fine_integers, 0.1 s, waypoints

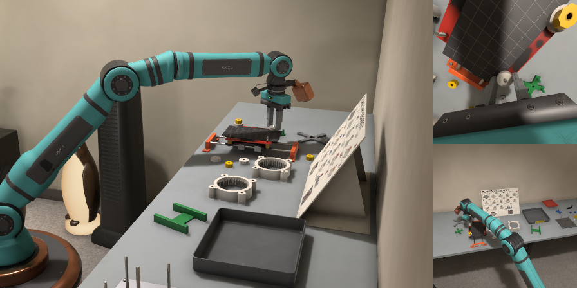R 1016 30 81, -1 0 -100, -38 92 0, 33. Base. Camera 358 -1676 687, 24 91 -35, 97 -24 2
101585,3030,8114,6127,-30756,-8,3268,0,0,0

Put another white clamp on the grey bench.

101613,3135,10520,3971,-31108,90,2729,8,9,-2
